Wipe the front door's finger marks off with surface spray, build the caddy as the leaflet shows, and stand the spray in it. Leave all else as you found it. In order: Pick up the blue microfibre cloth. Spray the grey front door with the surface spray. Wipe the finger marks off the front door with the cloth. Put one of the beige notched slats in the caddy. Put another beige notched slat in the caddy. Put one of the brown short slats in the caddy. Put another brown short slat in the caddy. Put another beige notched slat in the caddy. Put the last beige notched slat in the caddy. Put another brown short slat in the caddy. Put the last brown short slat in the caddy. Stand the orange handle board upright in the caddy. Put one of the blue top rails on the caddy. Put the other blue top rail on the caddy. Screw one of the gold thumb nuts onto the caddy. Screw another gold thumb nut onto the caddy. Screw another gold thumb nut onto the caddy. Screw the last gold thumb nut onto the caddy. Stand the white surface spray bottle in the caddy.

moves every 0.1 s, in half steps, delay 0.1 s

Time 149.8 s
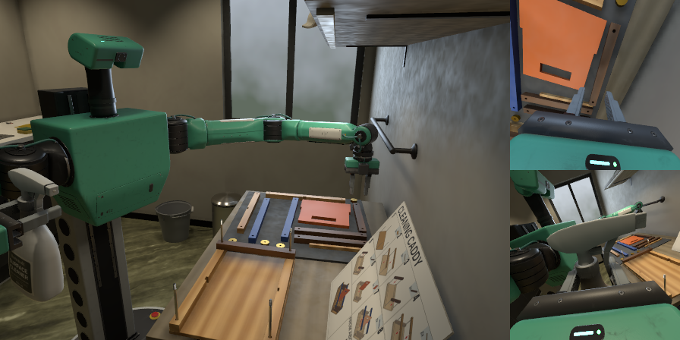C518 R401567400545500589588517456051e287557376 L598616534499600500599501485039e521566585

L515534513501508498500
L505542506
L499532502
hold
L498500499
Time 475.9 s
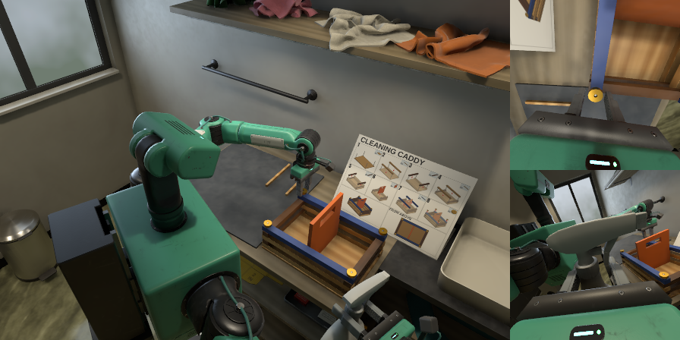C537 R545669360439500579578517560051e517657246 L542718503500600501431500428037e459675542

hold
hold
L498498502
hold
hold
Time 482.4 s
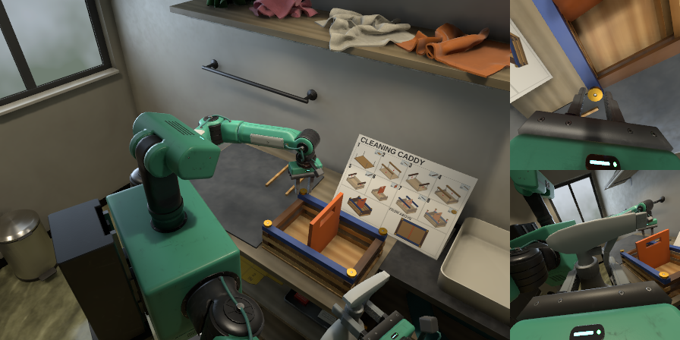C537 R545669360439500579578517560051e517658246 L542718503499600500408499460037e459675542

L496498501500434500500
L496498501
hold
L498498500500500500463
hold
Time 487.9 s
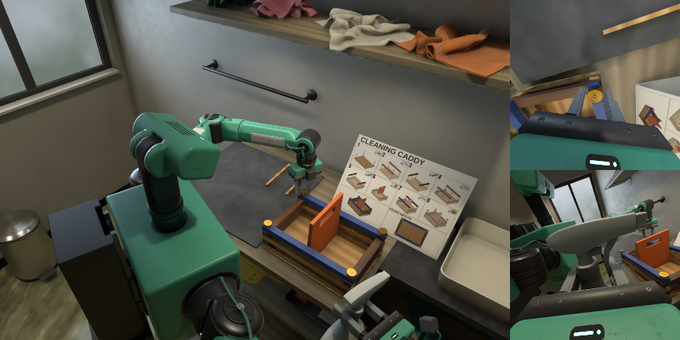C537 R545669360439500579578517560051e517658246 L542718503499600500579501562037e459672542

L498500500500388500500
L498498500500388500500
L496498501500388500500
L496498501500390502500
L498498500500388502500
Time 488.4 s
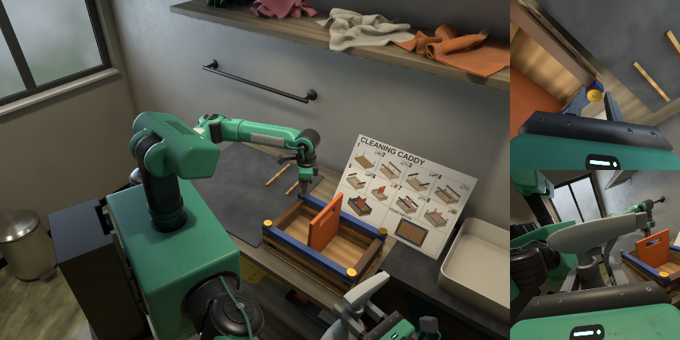C537 R545669360439500579578517560051e517657246 L542718503499600499488500599037e458673542

L498498500502388500500
L498498500502390500500
L496498501500390500500e500500500
L498498500500388500500
L498498502500388500500
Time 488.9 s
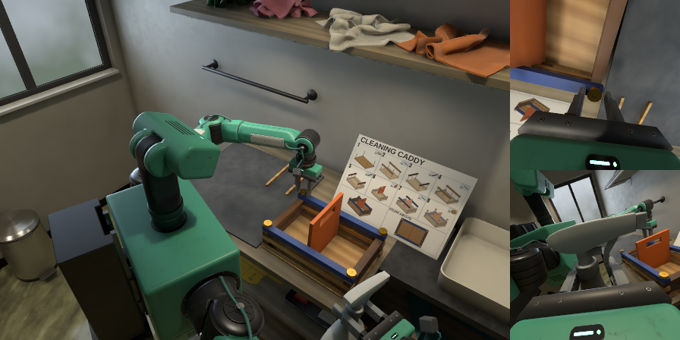C537 R545669360439500579578517560051e517657246 L542718503500600500409500541037e458673542

L498498500500388500500
L496500501500388500500
L496500501500386500500e500502500
L496498501500394502500
L496498501500434502500
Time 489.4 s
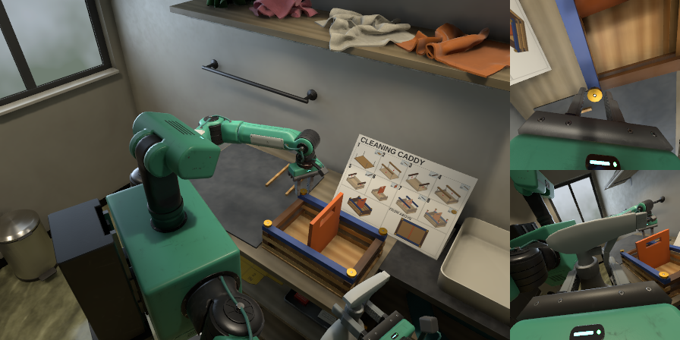C537 R545669360439500579578517560051e517657246 L542718503500600501418500443037e459674542

L498500500500476500500
hold
L496498501500500500463
hold
hold
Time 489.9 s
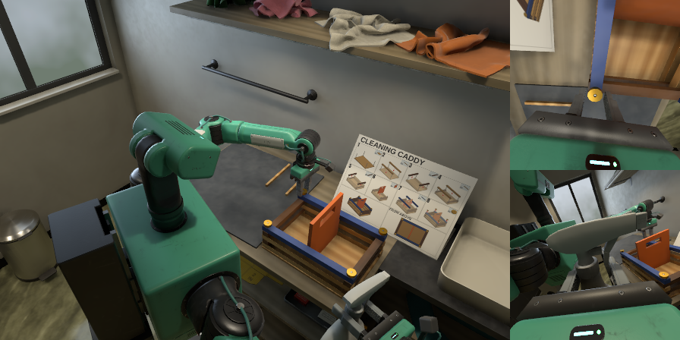C537 R545669360439500579578517560051e517657246 L542718503499600501431500428027e459674542

hold
hold
hold
L498498500498546498500
L498498500498592498500
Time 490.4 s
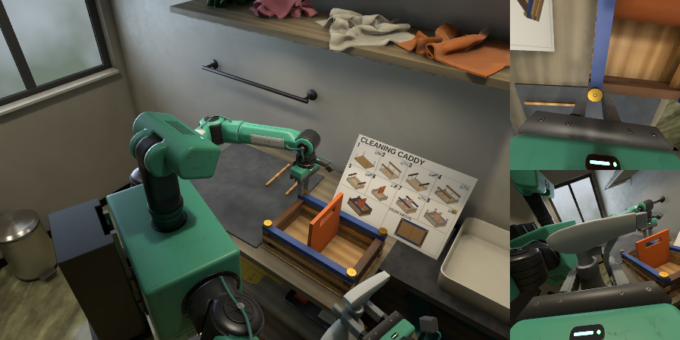C537 R545669360439500579578517560051e517657246 L542718503499600501428500431026e459674542

L496498501500610500500
L496498501500610500500
L496498501500612500500e502494500
L496498501500610500500
L496498501500610498500
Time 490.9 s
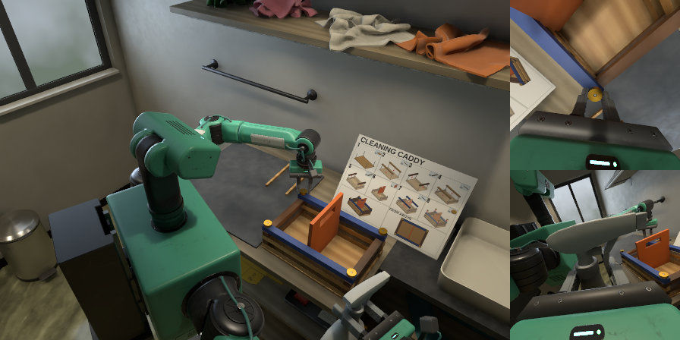C537 R545669360439500579578517560051e517657246 L542719503499600500403499524026e459673542

L494498501500612498500
L494498501500612500500
L494498501498612500500e502492500
L494498501498612500500
L494498501500614500500
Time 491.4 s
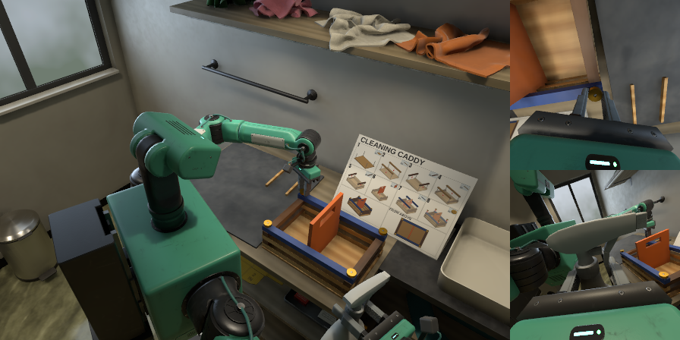C537 R546669360439500579578517560051e517657246 L543719503499600500470500595026e459672542

L494498501500612500500
L494498503500612500500
L494498503500612500500
L494498503500610500500
L494498503500612500500
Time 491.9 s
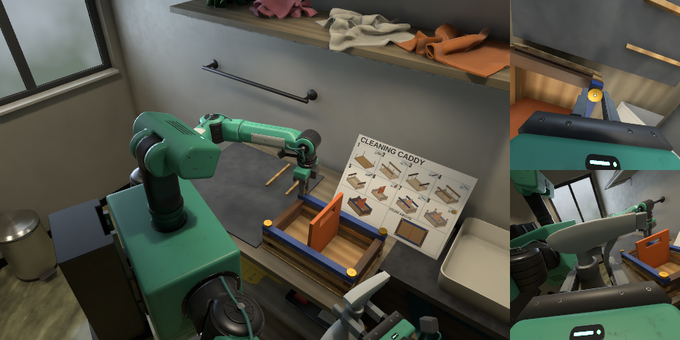C537 R545669359439500579578517560051e517657246 L543719503499600500567500575026e459672542

L495498505500608500500e502492500
L496498501500496500500
hold
hold
hold
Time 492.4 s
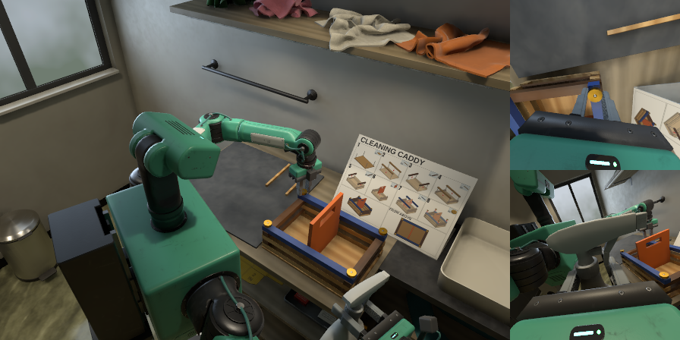C537 R545669360439500579578517560051e517657246 L542719503499600500584501554026e459672542

hold
L498498500500500500516
hold
hold
hold
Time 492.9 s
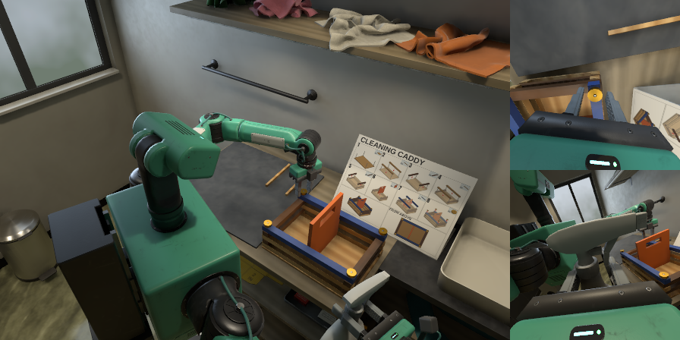C537 R545669360439500579578517560051e517657246 L542719503499600501584501554042e459672542

hold
hold
L496498501500500500460
L496498501500500500460
L496498501500500500462
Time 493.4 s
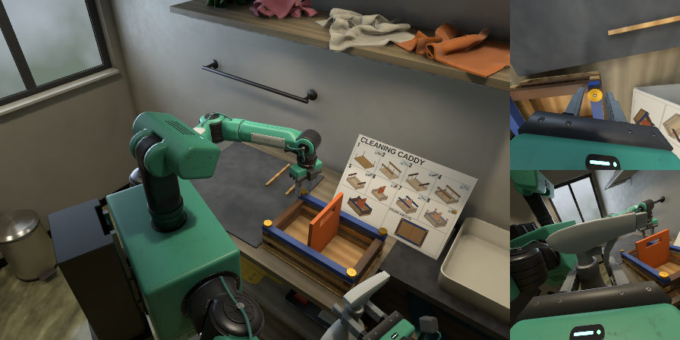C537 R545669360439500579578517560051e517657246 L542719503499600501584501554028e459672542

hold
hold
hold
L498500500500512498500
L498500500500522498500
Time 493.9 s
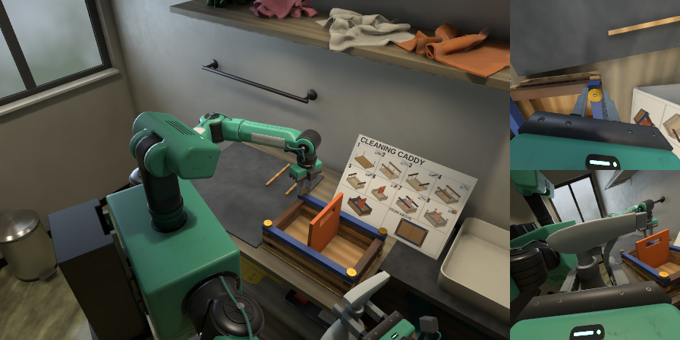C537 R545669360439500579578517560051e517657246 L542719503499600501585501553026e459672542

L496498501500500500500
hold
hold
hold
hold
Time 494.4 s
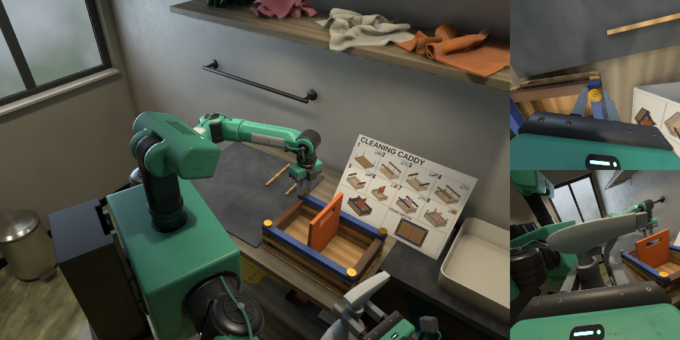C537 R545669360439500579578517560051e517657246 L542719503499600501585501552026e459672542

L498498500500498500516
hold
hold
hold
hold
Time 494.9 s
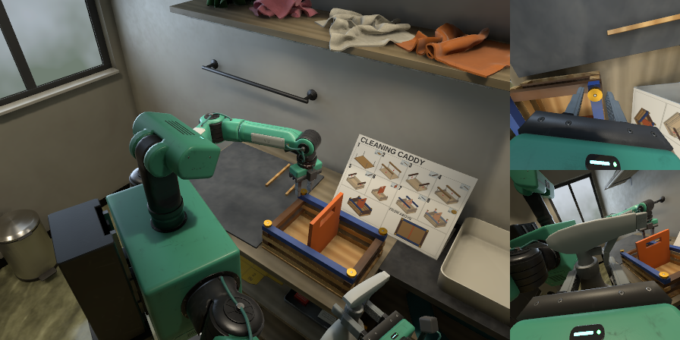C537 R545669360439500579578517560051e517657246 L542718503499600501585501553042e459672542

hold
R506492544502498498500 L496454501
R517486586504494497500 L496410501
R522482606504492497500 L498390502
R522482606503494495500 L496394501
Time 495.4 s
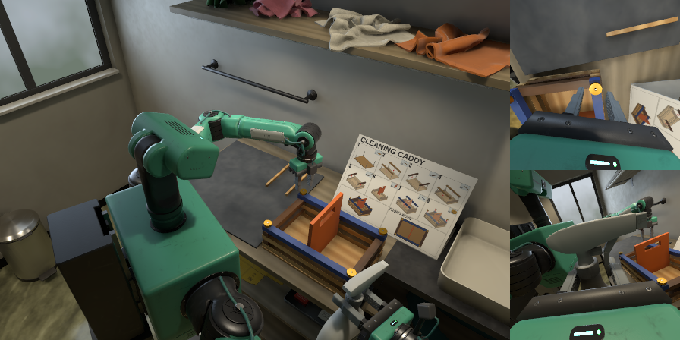C537 R548668371437500577576515563051e533663253 L542706503499600501585500553042e460665541

R519482604503496495500 L483402496e494432499
R517482605504496497500 L465416493500502500503e480422501
R517480603504494497500 L435446487e455448511
R519482604501494496500 L411474483500500500503
R520482608501494496500 L396486481
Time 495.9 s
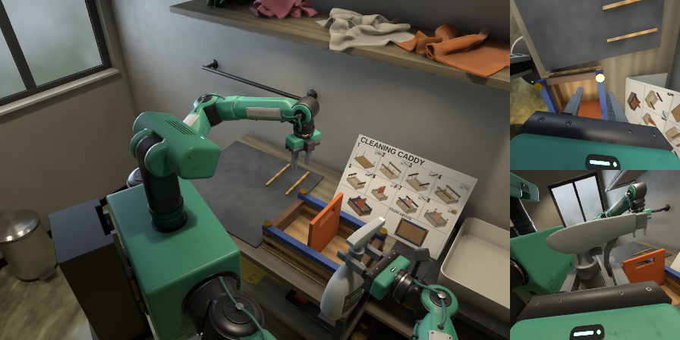C537 R554664398432499573573510568051e560673274 L533686501499600501585500552048e452652543

R520482606503496495500e578516602 L392488479500500500503
R519482604504496497500e570508607 L391490475
R521482602504494497500e562508606 L391490475498500502503
R521484604503494495500e557504615 L389492476
R521482604503494495500e547502612 L390490478500500500503
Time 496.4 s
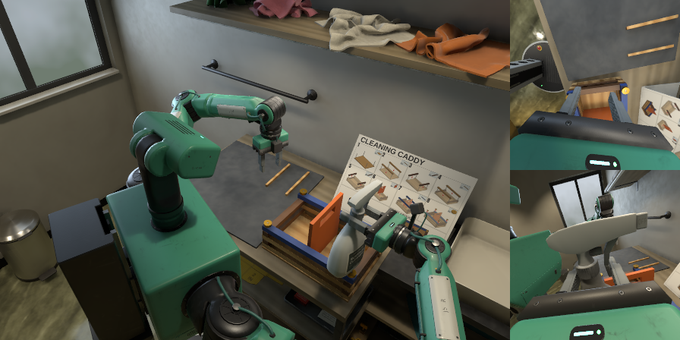C537 R560660426428500569569505572051e578675302 L506683495499600501585500552054e431652547

R521484604503494495500e539500614 L389490476500500500500
R520486598504496497500e533494614 L389490476498500502503
R515508577504496497500 L391492475
R509530549 L400490476
R503554520 L437492483500500500500
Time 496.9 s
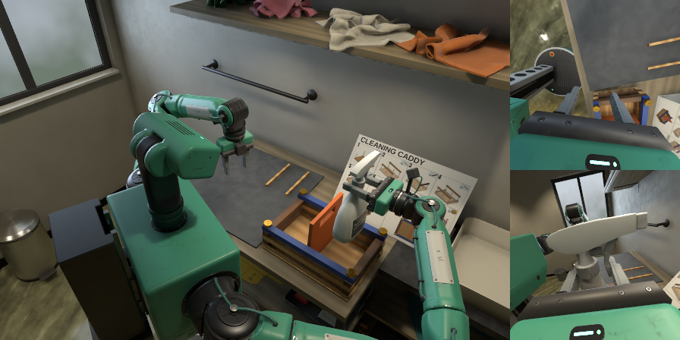C537 R565660450424500565565500576051e585677326 L477681489499600500585500552060e410653547

R500568502 L476496491
R501568496
R501562496
R498558498e496520503
R496556499
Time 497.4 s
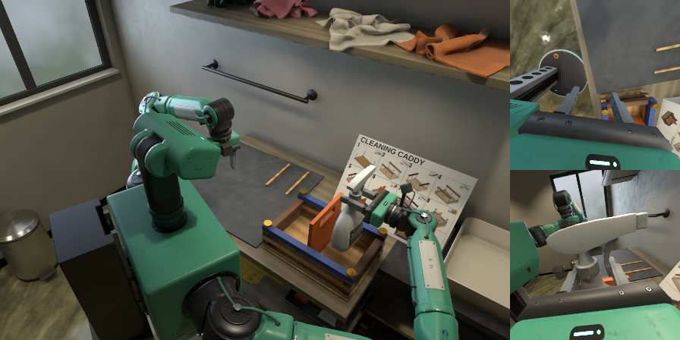C537 R566677452424500565565500576051e584685325 L473681487499600500585501552060e408653547

R497554496
R499556496
R500556498
R498552498
R496530499
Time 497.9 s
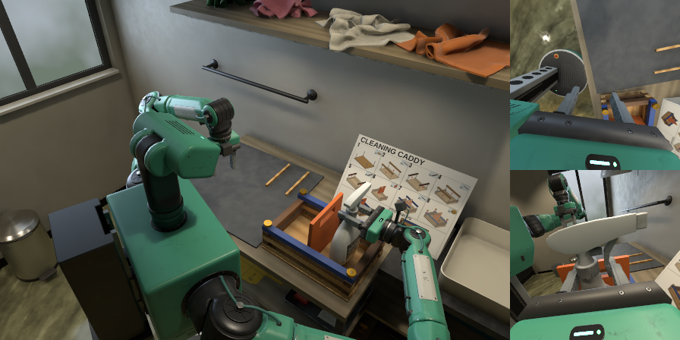C537 R566693452424500565565500576051e582692326 L472681487499600500585501552060e407653547

R498508498
hold
hold
hold
hold
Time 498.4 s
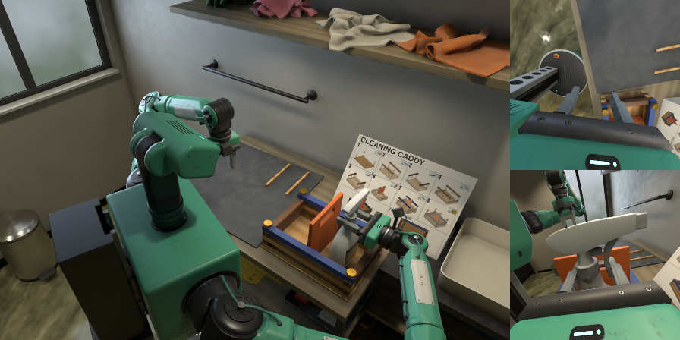C537 R566696452424500565565500576051e582693326 L472681487499600500585501552060e407653547

L499498496
R499494496
L499498496
hold
R498498498
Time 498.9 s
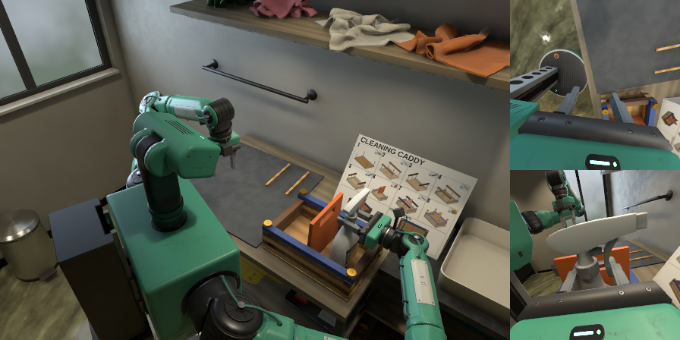C537 R566695451424500565565500576051e582693325 L473681487499600500585501552060e408653547

hold
R498502498
R498504498
R498508498
R498508498
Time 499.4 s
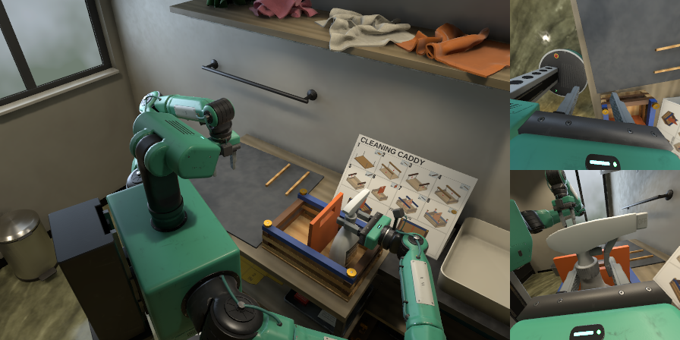C537 R566696452424500565565500576051e581694326 L473681487499600500585501552060e408653547

R498508498
R500506498
R500506498
R498508498
R498496498
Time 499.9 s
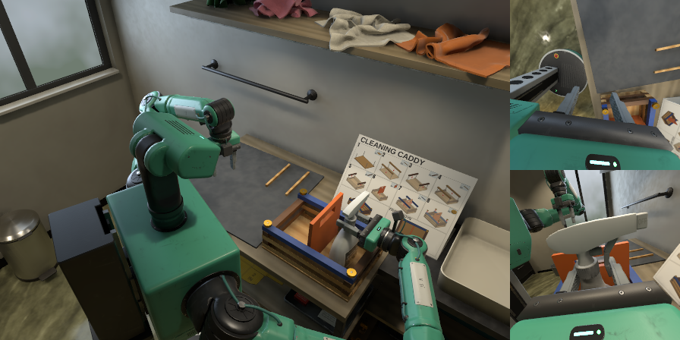C537 R566698452424500566566501576051e581695326 L472680487499600500585500552060e408653547

hold
R499496496
hold
hold
hold
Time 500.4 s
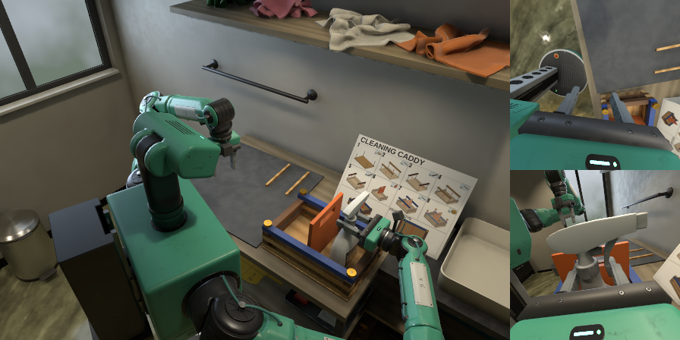C537 R566698452424500565565500576051e581695326 L473681487499600500585501552060e408653547

R498498498500500500540
R498498498500500500540
R498500498500498498540
R498498498500500498518
R498500498500500500500
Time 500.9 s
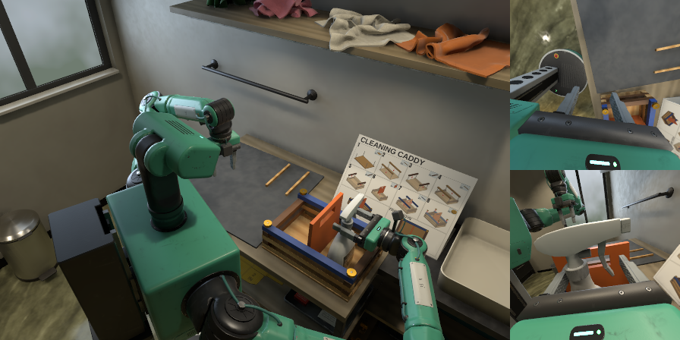C537 R566698452424500565565500576102e581694326 L472680487499600500585500552060e408653547

hold
R505498493
R521496479
R536494467
R541496462
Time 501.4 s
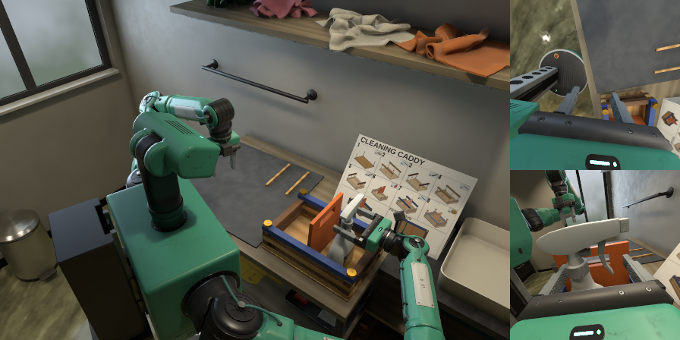C537 R568698450424500565565500576104e581694325 L472681487499600500585501552060e408653547

R543494461
R543492459
R545486459e502482486
R552470452
R559452447
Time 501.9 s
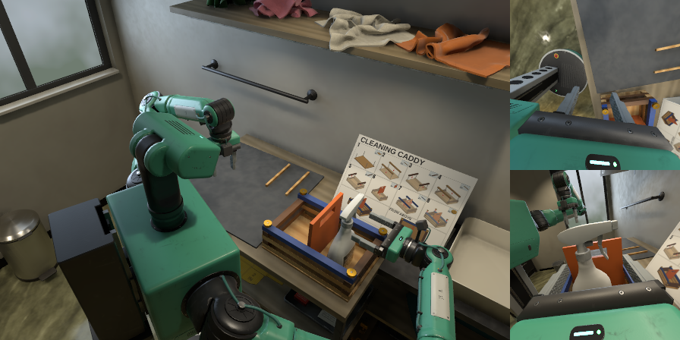C537 R581696439424500565565500576104e581691318 L473681487499600500585501552060e408653547

R562440442
R562440442
R564436442
R557444447
R532466469
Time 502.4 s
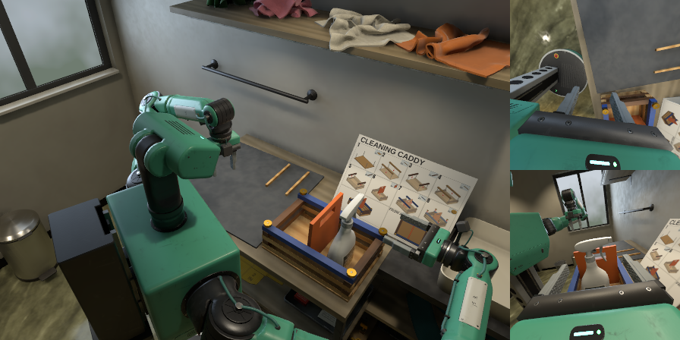C537 R598681424424500565565500576104e581684315 L473681487499600500585501552060e408653547

hold
hold
hold
hold
hold
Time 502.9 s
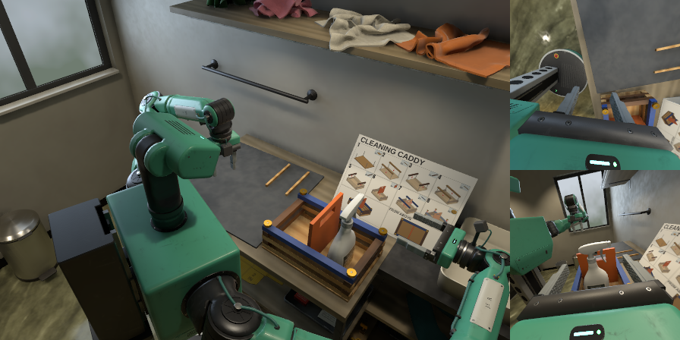C537 R601678421424500565565500576104e581683315 L473680487499600500585501552060e408653547

hold
R496500501
hold
hold
hold
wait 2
